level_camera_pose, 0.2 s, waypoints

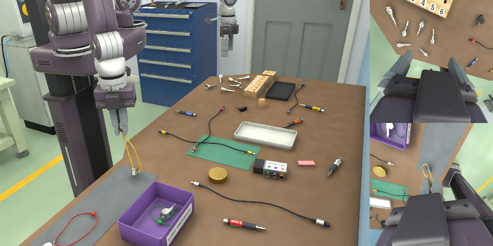R -188 394 710, 0 100 0, -100 0 -3, 10. L 174 378 1370, 0 100 0, -32 0 -95, 94. Base. Camera 577, -2 48 88, 100 5 0
R453598427500600500400500497010 L544595592500600500468500405094 B500500500

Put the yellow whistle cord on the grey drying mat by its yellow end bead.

R452602426501600500400501496000
